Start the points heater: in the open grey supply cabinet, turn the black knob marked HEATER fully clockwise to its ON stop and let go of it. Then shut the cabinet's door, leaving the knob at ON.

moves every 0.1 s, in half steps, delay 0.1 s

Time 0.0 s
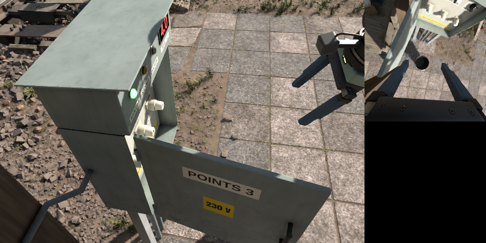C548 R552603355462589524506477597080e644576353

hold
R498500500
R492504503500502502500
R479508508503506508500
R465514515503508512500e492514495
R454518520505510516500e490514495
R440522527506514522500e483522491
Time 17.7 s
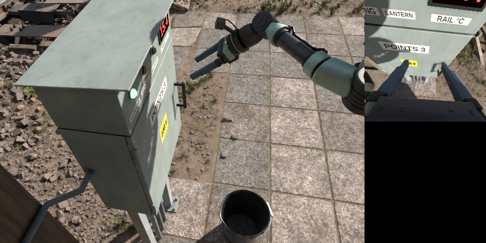C548 R498636432422561515519500598080e589601360

done
